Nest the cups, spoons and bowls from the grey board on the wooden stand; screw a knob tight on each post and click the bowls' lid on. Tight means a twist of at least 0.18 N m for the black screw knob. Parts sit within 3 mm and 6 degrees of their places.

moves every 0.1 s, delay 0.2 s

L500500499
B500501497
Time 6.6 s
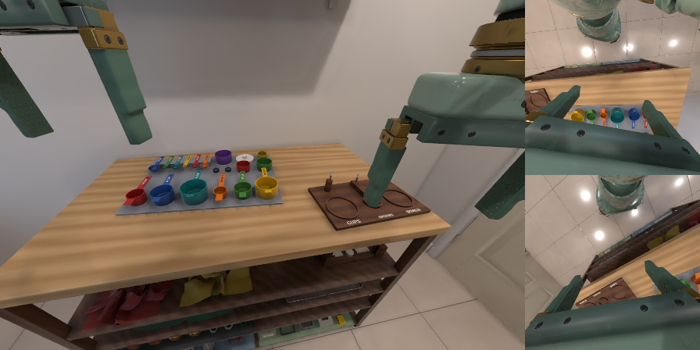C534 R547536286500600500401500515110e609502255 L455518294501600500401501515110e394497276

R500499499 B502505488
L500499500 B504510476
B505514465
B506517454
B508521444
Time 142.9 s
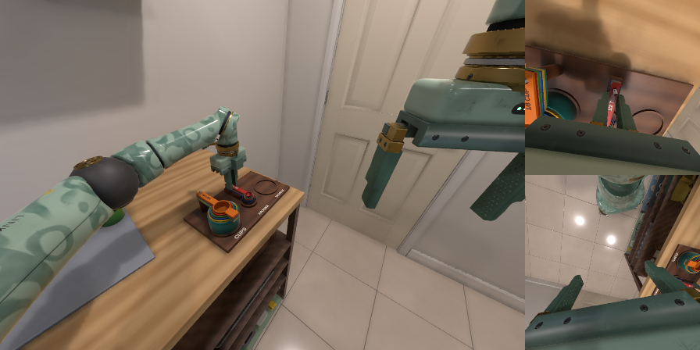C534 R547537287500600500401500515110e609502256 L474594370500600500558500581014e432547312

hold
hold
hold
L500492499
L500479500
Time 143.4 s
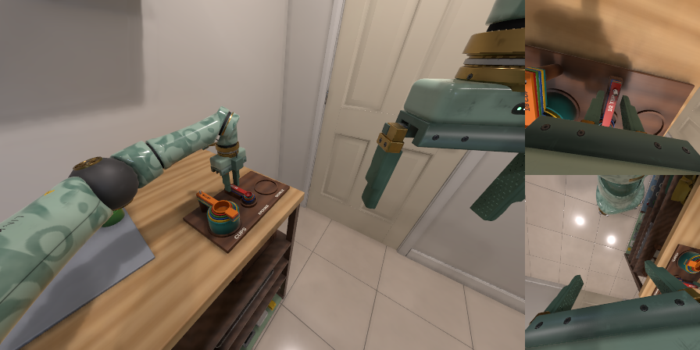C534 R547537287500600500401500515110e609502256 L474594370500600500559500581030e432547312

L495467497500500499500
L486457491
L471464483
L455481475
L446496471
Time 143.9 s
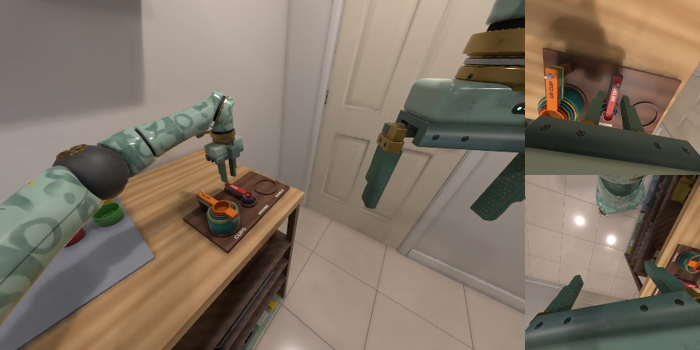C534 R547537287500600500401500515110e609502256 L471581369501600500558500581030e429540311

L443501469499501500500e440509476
L443501467
L444500468499501501500
L444500468499501501500
L443501468499502500500
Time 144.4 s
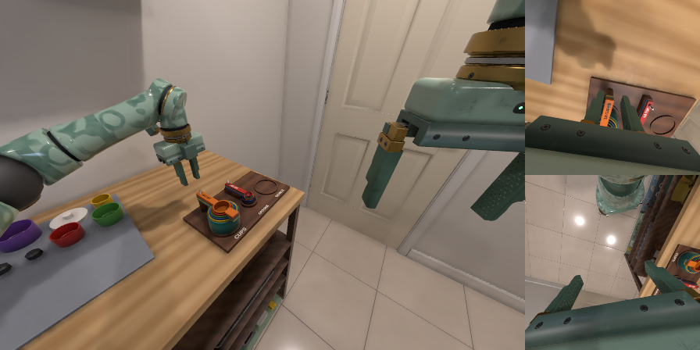C534 R547537287500600500401500515110e609502256 L444577354501600501559499581030e398540300

L444501468
L444501468499501501500
L444501468499501501500
L444500469500502500500
L444500469
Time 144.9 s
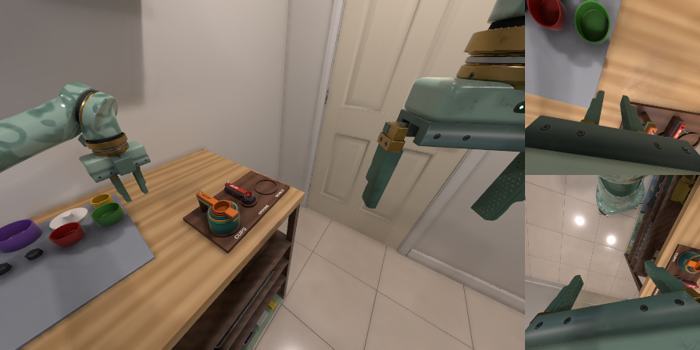C534 R547537287500600500401500515110e609502256 L414577338500600501561499579030e375541279

L444501469499501501500
L443501468499501501500
L444500469
L443500469500502500500
L444500469
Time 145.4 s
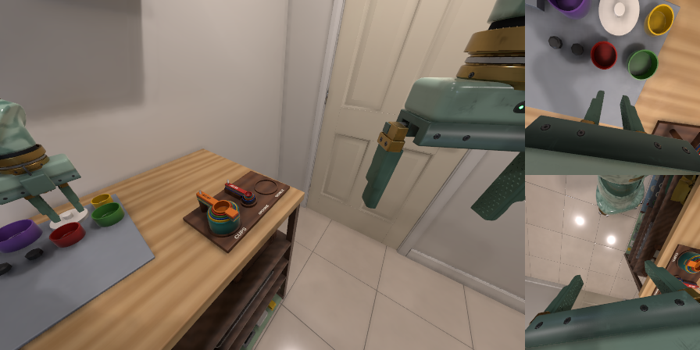C534 R547537287500600500401500515110e609502256 L384577321501600501563499578030e364543255

L443500469
L444501469499501501500
L443501469499502501500
L444500470
L443500469500501501500
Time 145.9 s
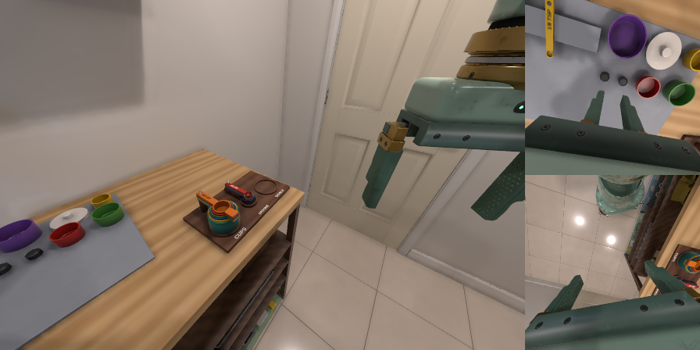C534 R547537287500600500401500515110e609502256 L354578305501600500565499576030e361544236

L443500469500501501500
L444503470500501501500
L445508470500501501500
L450516473
L458524478
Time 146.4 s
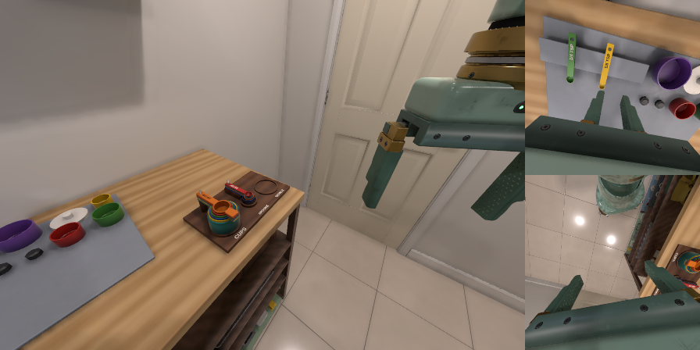C534 R547537287500600500401500515110e609502256 L321579287502600500567499574030e361540230

L469525484
L478519488
L486511493
L493505497
hold
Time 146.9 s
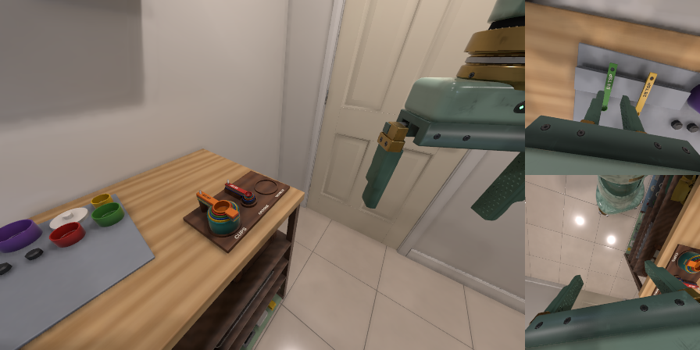C534 R547537287500600500401500515110e609502256 L305589278501600500567499574030e361541234

hold
hold
hold
L497504502
L495508505501500501500
L496512505
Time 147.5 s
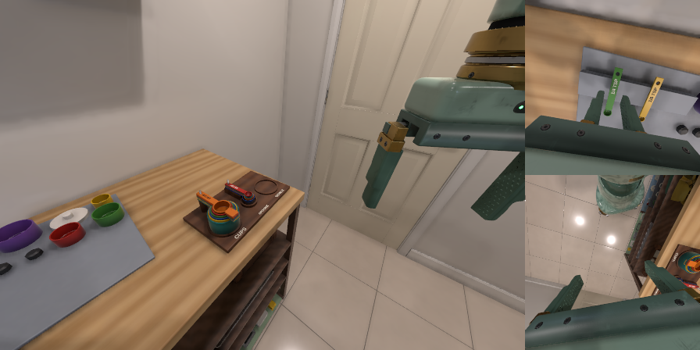C534 R547537287500600500401500515110e609502256 L303591277500600500567500574030e361542236

L498513502
L499511500500500500500
L500508500
L500504500
hold
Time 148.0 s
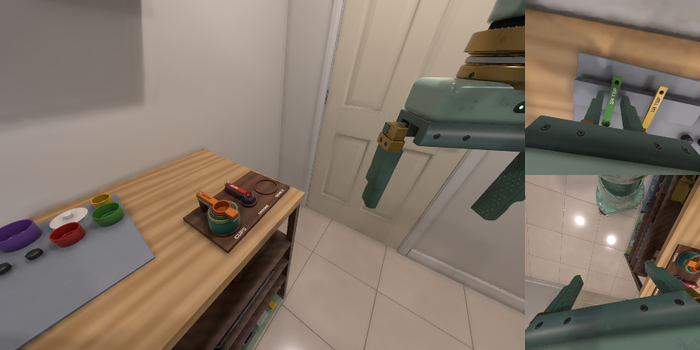C534 R547537287500600500401500515110e609502256 L301597279500600500567500574030e361544238

hold
L500500500500500500470
hold
hold
hold
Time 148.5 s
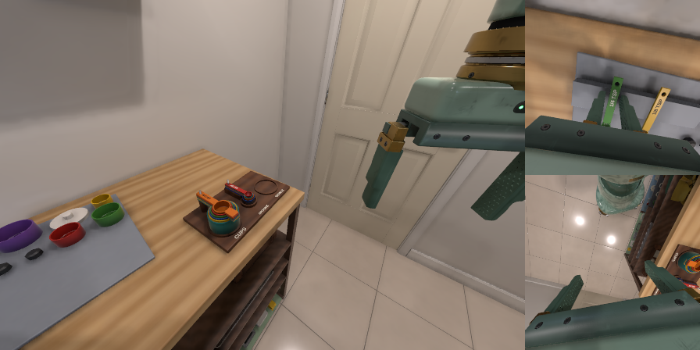C534 R547537287500600500401500515110e609502256 L301598279500600500567500574014e361544238

L500499500
L500493500
L500485499
L500480499
L500480499
L501487500
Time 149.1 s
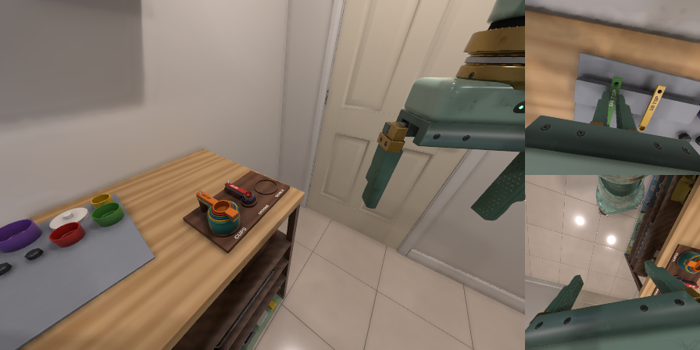C534 R547537287500600500401500515110e609502256 L301592279500600501567500574014e361542238

hold
L500499500
hold
hold
L505488501
